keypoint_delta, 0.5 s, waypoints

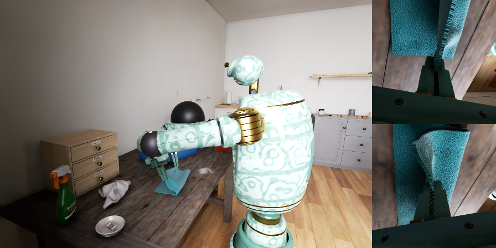R -55 459 1116, 20 96 -18, 98 -18 11, 3. L -106 461 947, 34 94 -6, 89 -35 -31, 3. Base. Camera 539, 0 19 98, 100 0 0

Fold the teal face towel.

R461535516508497489516491480 L455540508537479494532490495 B501500500
